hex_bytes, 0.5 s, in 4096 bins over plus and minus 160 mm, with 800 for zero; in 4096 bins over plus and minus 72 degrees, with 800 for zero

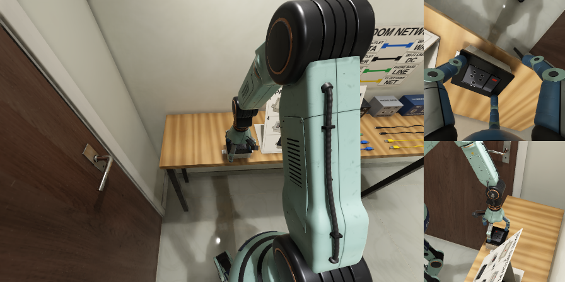R 110 651 455, 0 100 1, -100 0 -6, 108, tips 0 -62 147, 54 31 147, -54 31 146. Base. Camera 713, 0 79 61, 100 0 0

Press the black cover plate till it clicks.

7FF80277F7FE7D68061C98007747F4851839800786847802800800800
